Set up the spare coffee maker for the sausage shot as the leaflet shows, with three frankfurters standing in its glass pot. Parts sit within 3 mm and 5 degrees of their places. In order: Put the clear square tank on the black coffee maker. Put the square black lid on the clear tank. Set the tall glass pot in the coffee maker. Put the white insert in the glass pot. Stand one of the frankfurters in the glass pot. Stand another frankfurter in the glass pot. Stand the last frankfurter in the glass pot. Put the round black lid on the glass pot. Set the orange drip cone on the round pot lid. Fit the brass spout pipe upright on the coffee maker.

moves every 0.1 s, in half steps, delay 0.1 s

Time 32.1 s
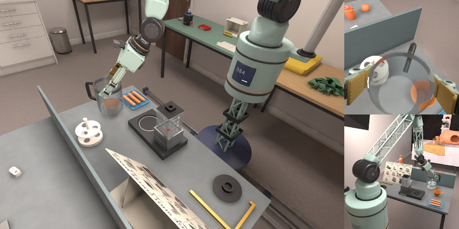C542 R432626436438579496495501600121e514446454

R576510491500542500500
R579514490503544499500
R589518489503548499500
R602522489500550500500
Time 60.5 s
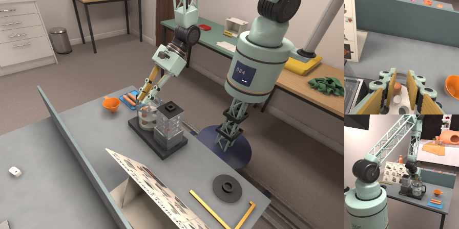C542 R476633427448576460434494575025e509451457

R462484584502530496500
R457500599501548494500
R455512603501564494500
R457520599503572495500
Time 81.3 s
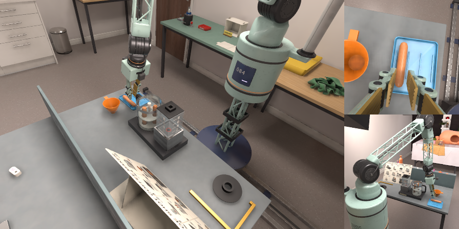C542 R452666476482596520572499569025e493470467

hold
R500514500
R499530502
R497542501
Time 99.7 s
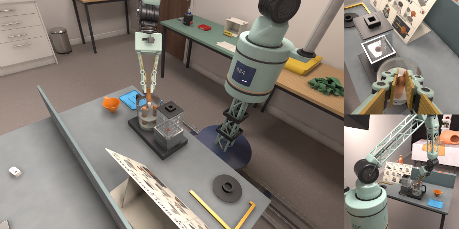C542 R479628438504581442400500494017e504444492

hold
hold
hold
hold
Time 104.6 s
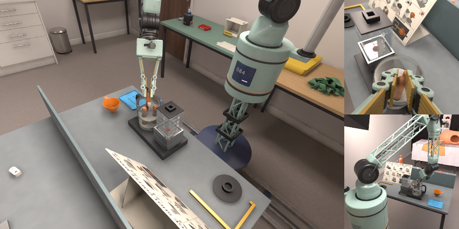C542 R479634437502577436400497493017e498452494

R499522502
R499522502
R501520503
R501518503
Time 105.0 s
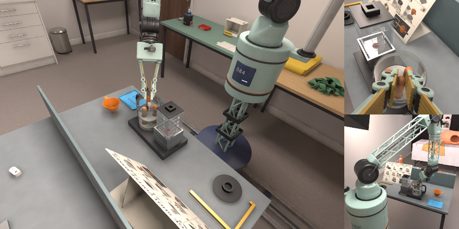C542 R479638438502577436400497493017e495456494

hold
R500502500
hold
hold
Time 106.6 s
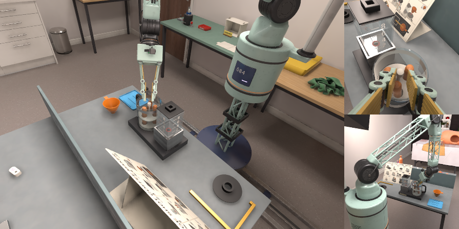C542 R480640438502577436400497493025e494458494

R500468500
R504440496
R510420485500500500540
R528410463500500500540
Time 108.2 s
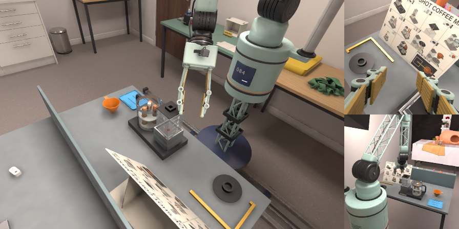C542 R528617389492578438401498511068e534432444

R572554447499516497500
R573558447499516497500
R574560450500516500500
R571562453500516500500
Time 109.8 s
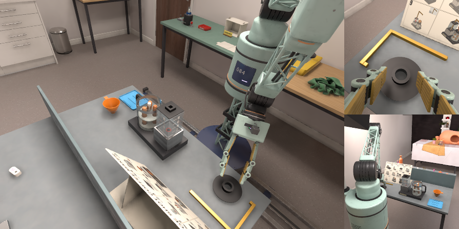C542 R573669355476579443408500539068e581491366

hold
R497512492
R493522483
R491530478
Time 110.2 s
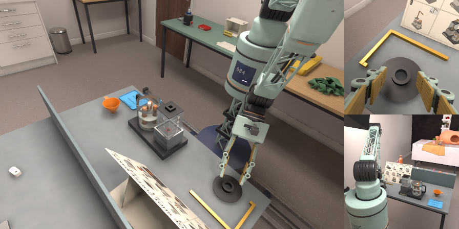C542 R572671354476579443408500539068e581491366

R491532478
R492528480
R494520486
R496508494
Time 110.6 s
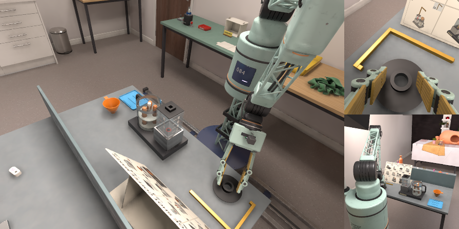C542 R570677349476579443408500539068e580497365

hold
R500500500500500500475
hold
hold
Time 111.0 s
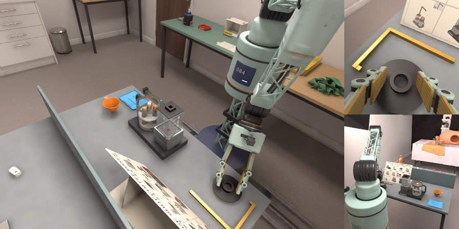C542 R570678348476579443408500539067e580498364

hold
hold
hold
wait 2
R500486500
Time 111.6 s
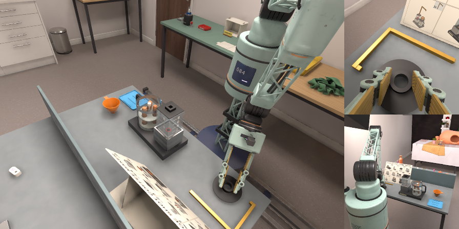C542 R570678348476579443408500539046e580498364

R497468501
R487440507
R475416514
R458400521500504500500
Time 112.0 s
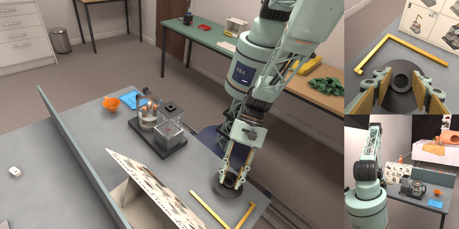C542 R569671349476579443408500539046e579490367

R445394528500508500500
R436396535500512500500
R432400542500514500500
R430404545500516500500
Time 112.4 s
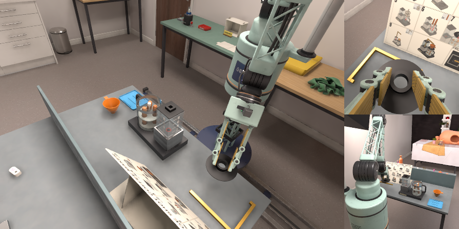C542 R558648355473579445410500544046e572465382

R426408550502520501500
R423414555501522503500
R419418558501524503500
R417426563501526503500
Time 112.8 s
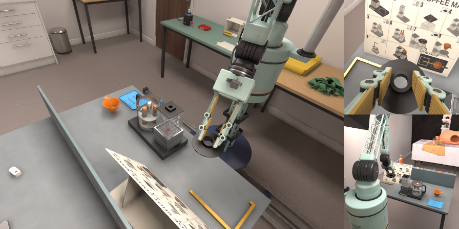C542 R542628366467579449417501555046e566443402

R416434570501524503500
R413442575501524503500
R411452578501526503500
R410462585501526503500
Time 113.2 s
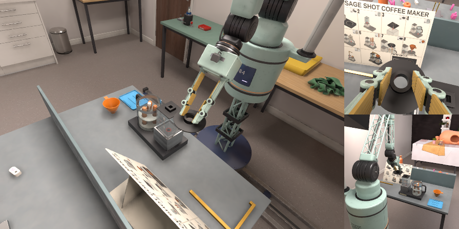C542 R522612384458579456429501570046e561428422

R411472587501524503500
R411486592502524501500
R414496595502524501500
R417512597503522504500
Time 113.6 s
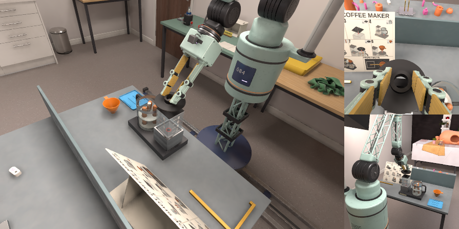C542 R503606403452579463441502581046e552422439

R420528596503518504500
R428548594503514504500
R438564587501512503500
R456576565501508503500
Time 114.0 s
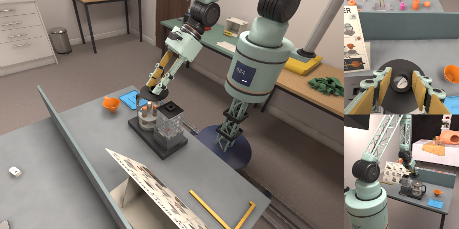C542 R488612422448579469449501586046e536427451

R473580540
R488564519504504502500
R497544505
R501522498
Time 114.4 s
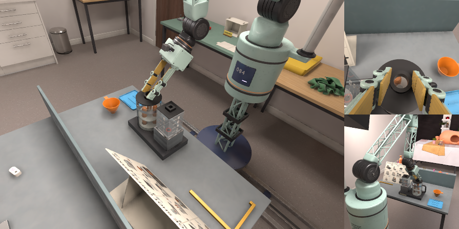C542 R481627432446579470453501588046e518443452

hold
R500500500
hold
hold
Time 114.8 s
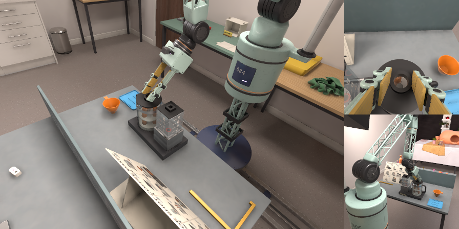C542 R481630432446579472453499588046e517446450

R502504501498500499500
R502508501
R500512500
R500512500
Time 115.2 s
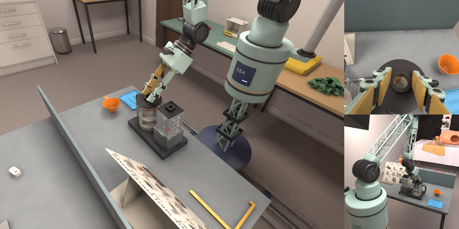C542 R481631432446579471453500588046e516447450

R502512501
R502512501
R500510500
hold
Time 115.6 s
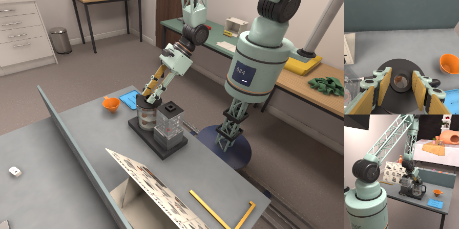C542 R481633432446579470453501588046e514449450

hold
R500506500504500500500
R500502500509500500500
R501502498511500501500
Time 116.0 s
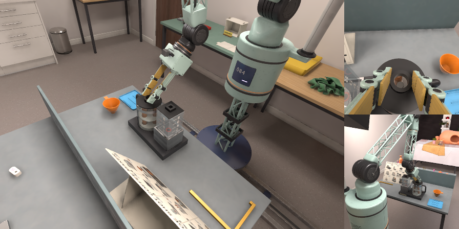C542 R481633432446579470453501588046e514449450

hold
R500508500
R500512500
R500516500
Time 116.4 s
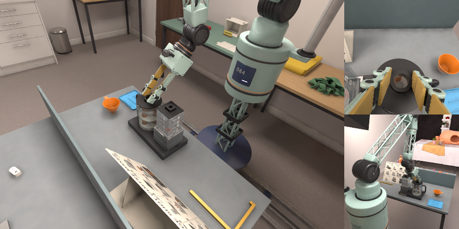C542 R482633432446579473453498588046e516448448

R500516500
R500500500503500499500
R501500498504500500500
hold
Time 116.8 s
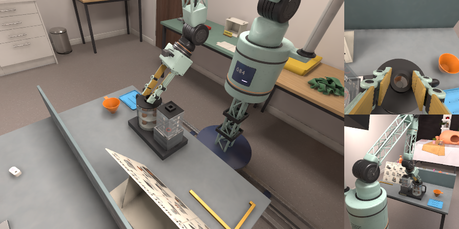C542 R481633432446580472453499588046e515448449

R501500498
hold
hold
hold
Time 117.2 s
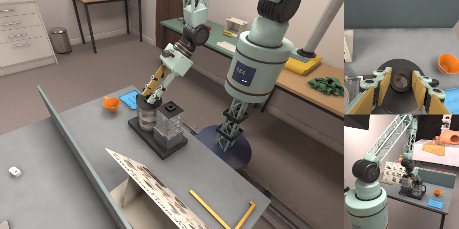C542 R482633432446580474453497588046e516448448

R500500500502502501500
R499496502504502502500
R499496502503502504500
hold
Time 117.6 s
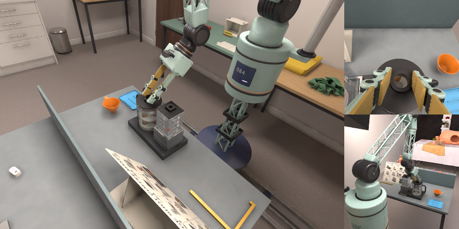C542 R481633432445580475453496588046e517448447

R500502500
R500506500502500501500
R500510500
R500510500
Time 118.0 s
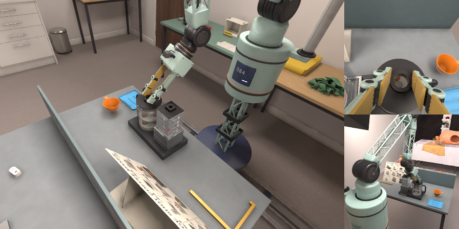C542 R482633432444579476454495589046e517449446

hold
hold
hold
R500502500500500500516
hold
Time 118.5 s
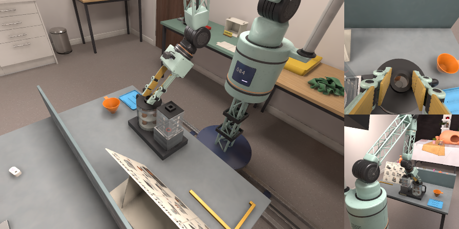C542 R482634432444579475454495589046e516450445

R500500500
hold
hold
hold
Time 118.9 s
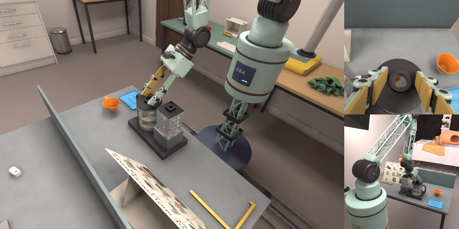C542 R482634432444579475454495589062e516450445

hold
hold
R500486500
R497470501
R492458507
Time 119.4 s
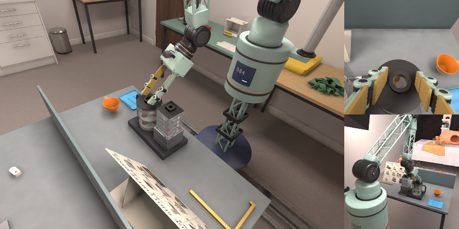C542 R481633432444579475454495589062e516449446

R478458516501500498540
R450468533501504498540
R424484549499510497540
R407512561499518497540
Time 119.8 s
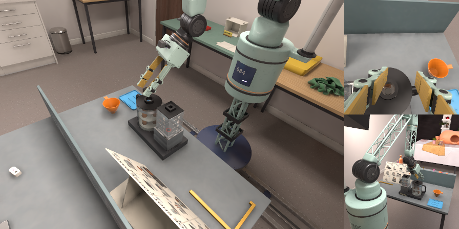C542 R474624437444579477456495590066e520439454

R400534566499524497540
R403554563497526496529
R410570558497526496500
R418584551498526499500
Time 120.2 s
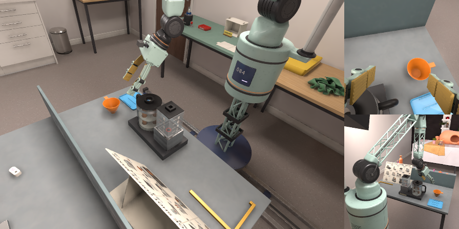C542 R455631449444581483469498595115e510445466

R427594542500524500500
R437594531502518501500
R447586520502510501500
R464564509501506503500
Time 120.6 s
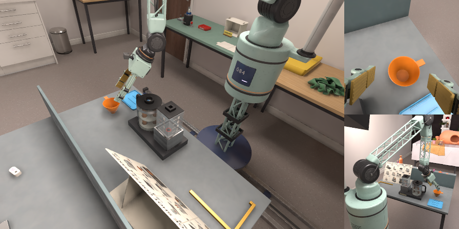C542 R437653459444583492485500599116e496463469

R477540502
R492518498
R498506499
hold
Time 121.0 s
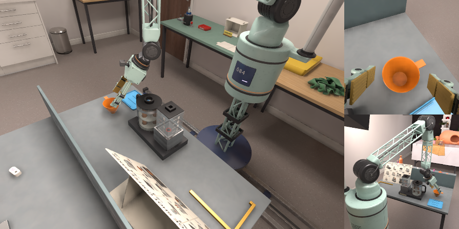C542 R433660460443582493487500599116e490473469

hold
R492512498
R484526496
R476538495
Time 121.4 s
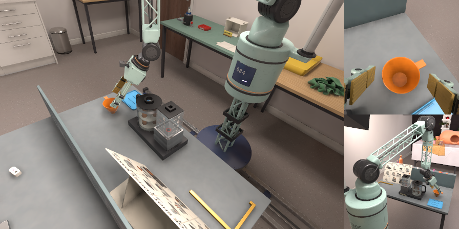C542 R432662460443582493487500599115e490474469

R473538495
R479530498
R486522497
R492510498
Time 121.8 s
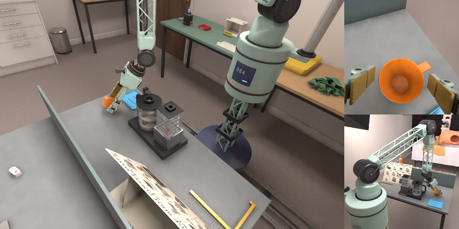C542 R426670459443582493487499599116e486482468

hold
hold
R502500501500500500473
hold
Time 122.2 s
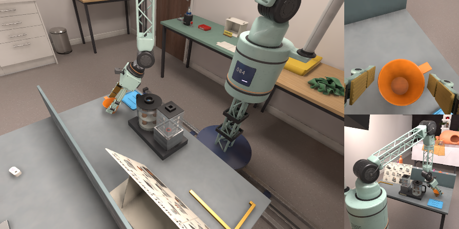C542 R426670459443582493487500599116e486484468

hold
hold
hold
hold
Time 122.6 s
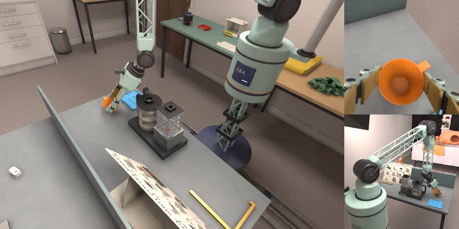C542 R426670459443582493487499599090e486484468

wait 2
R500488500
R500470500
R502444496
R504420491
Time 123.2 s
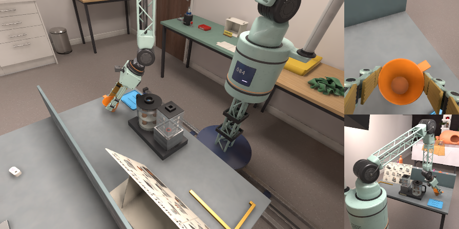C542 R426666459443582493487500599090e487481469

R515402479
R528396467
R541402454501502498500
R556410447
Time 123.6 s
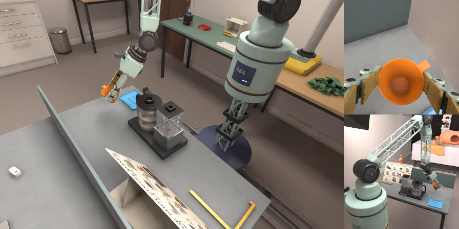C542 R431645453443582493487500599090e497462467

R569418447500502500500
R579426450500502500500
R586434454
R591438456
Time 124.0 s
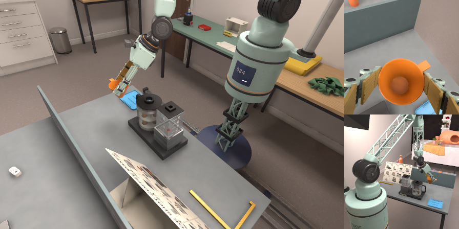C542 R446627443443582494489500599090e514444459

R598444462501502498500
R600452465
R598464471
R590476476
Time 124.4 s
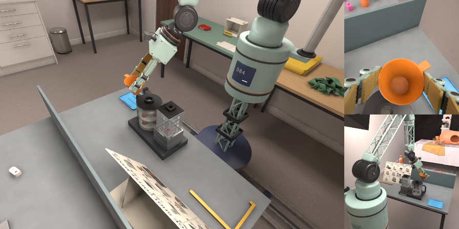C542 R468616435443582494490500600090e531431451

R569494483
R545512491
R520524496
R507528499
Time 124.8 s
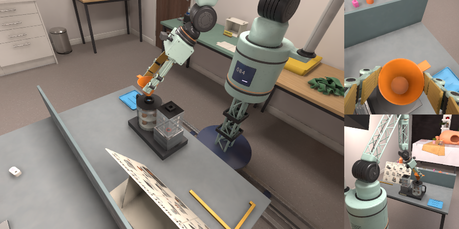C542 R480614432442582495490500600090e539428444

R500518500
hold
hold
hold
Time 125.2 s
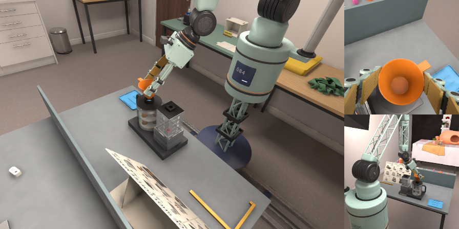C542 R481618432443582495490500600090e537431442

hold
R503504499500504500500
R503508499499510502500
R501510498
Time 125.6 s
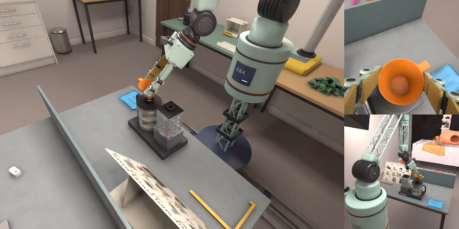C542 R481619432443582496492500600090e537431442

R500510500502506501500
R500510500
R501512498
R500510500
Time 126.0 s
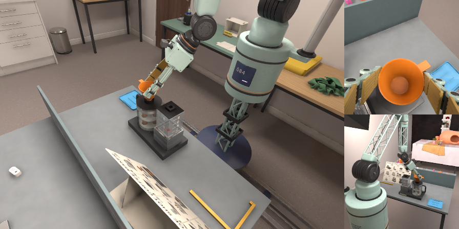C542 R481621431442582498496499600090e537434439

R500510500
R500512500
R500510500
R500506500
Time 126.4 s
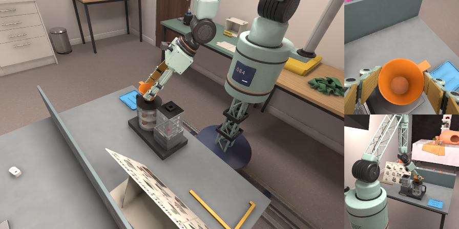C542 R481623432442582498496499600090e535436437

hold
hold
R500500500500500500516
hold
hold
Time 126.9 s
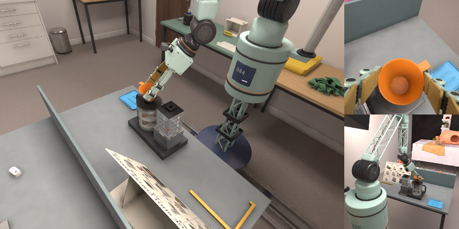C542 R481624432442582498496499600090e535437437

hold
hold
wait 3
R506486501
R513472500
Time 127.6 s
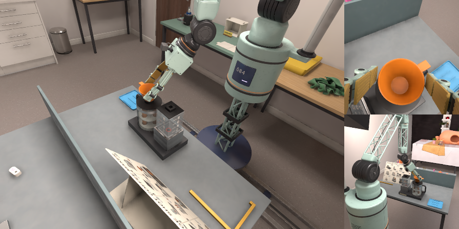C542 R481624432442582498496499600106e535437437

R523456498
R530448493
R551454474
R571468453500500500540
